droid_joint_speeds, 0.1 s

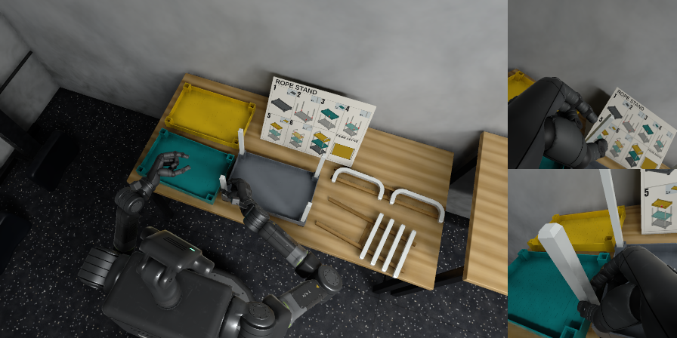R joints 53 34 -67 113 22 -41 99, 490 49 136, 1 80 -60, 100 0 1, 1, tips 18 36 124, 17 60 125, 7 45 64, -10 42 57, -21 41 52. L joints 12 13 10 143 36 -61 68, 472 172 320, 53 -82 -22, -85 -51 -13, 13, tips 15 -27 124, 15 -66 126, 6 -44 75, -10 -40 66, -22 -39 60. Torso joints 168. Base. Camera 53 -228 1437, 39 14 -91, 33 -94 0

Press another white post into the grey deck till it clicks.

[0.02, 0.00, -0.03, -0.04, 0.11, -0.02, -0.02, 1.00, 0.000, 0.000, 0.000, 0.000, 0.000, 0.000, 0.000, 0.001, -0.016, 0.001, 0.008, -0.010, -0.004, 0.011, -0.011, 0.01, 0.00, 0.00, 0.00, 0.00, 0.00, 0.00, 0.86, 0.000, 0.000, 0.000, 0.000, 0.000, 0.000, 0.000, 0.000, 0.000, 0.000, 0.000, 0.000, 0.000, 0.000, 0.000, -0.002, 0.000, 0.000, 0.00]
